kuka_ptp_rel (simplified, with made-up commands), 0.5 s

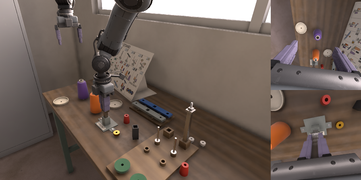R joints 47 0 -116 63 -48 -28 -29, 287 14 100, 0 0 -100, 4 -100 0, 16. L joints 73 75 -112 122 -59 -22 34, 290 362 329, -1 0 -100, 99 -13 -1, 94. Torso joints 698. Base. Camera -9 -592 528, 54 70 -46, 80 -61 1

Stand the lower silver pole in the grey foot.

R: PTP_REL {A1 0.04, A2 0.18, A3 -0.03, A4 0.17, A5 0.26, A6 0.11, A7 -0.14}
R: GRIP(25.7)
